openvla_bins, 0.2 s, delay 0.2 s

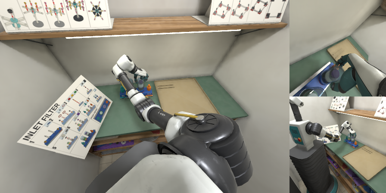R -31 -126 768, -1 63 77, 90 -34 28, 53, tips 13 11 124, 24 79 126, 6 79 126, -10 43 56, -22 42 51. Base. Head -38 50. Camera 669, 1 -63 -77

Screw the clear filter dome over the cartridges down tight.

128 128 128 128 77 68 174 129 129 128 128 129 128 128 129 128 128 127 131 128 127 130 128 128 128 128 128
